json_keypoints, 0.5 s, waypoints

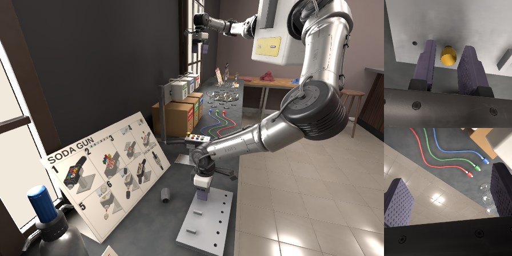R 326 -402 510, 4 3 -100, 47 -88 -1, 94. L 410 330 43, 0 0 -100, 42 91 0, 29. Base. Camera 517 824 549, -11 -90 -42, -99 11 1
{"right": {"points": [321.4, -405.9, 629.8, 299.5, -351.7, 510.5, 353.1, -452.3, 509.4]}, "left": {"points": [409.8, 329.7, 163.0, 420.0, 351.8, 43.0, 399.6, 307.4, 43.0]}, "base": [0.0, 0.0, 0.000]}

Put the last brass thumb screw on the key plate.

{"right": {"points": [321.4, -405.8, 629.7, 299.5, -351.6, 510.4, 353.1, -452.2, 509.3]}, "left": {"points": [409.6, 329.8, 162.9, 415.9, 343.4, 43.0, 403.5, 316.2, 42.9]}}
